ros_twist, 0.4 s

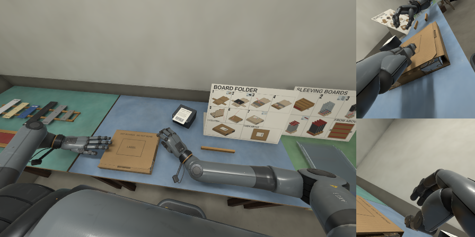R 402 158 901, 45 73 -51, 38 36 85, 30, tips 17 23 123, 26 70 124, 6 70 125, -15 71 121. L 292 503 828, 11 -24 -97, -39 88 -26, 28, tips 58 -103 74, 33 -143 96, 6 -153 101, -22 -144 97. Base. Head 12 50. Camera 125 16 1420, 63 13 -77, 21 -98 0

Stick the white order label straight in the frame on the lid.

right_twist: {linear: {x: 0.040, y: -0.016, z: -0.002}, angular: {x: -0.13, y: -0.02, z: -0.69}}
right_gripper: {position: 0.030}
right_thumb: {thumb_x: 0.000, thumb_y: 0.000, thumb_z: 0.000}
right_index: {index_x: 0.000, index_y: 0.000, index_z: 0.000}
right_middle: {middle_x: 0.000, middle_y: 0.000, middle_z: 0.000}
right_ring: {ring_x: 0.000, ring_y: 0.000, ring_z: 0.000}
left_twist: {linear: {x: 0.000, y: 0.000, z: 0.000}, angular: {x: 0.00, y: 0.00, z: 0.00}}
left_gripper: {position: 0.028}
left_thumb: {thumb_x: 0.000, thumb_y: 0.000, thumb_z: 0.000}
left_index: {index_x: 0.000, index_y: 0.000, index_z: 0.000}
left_middle: {middle_x: 0.000, middle_y: 0.000, middle_z: 0.000}
left_ring: {ring_x: 0.000, ring_y: 0.000, ring_z: 0.000}
cmd_vel: {linear: {x: 0.000, y: 0.000}, angular: {z: 0.000}}
head: {pan: 0.00, tilt: 0.00}
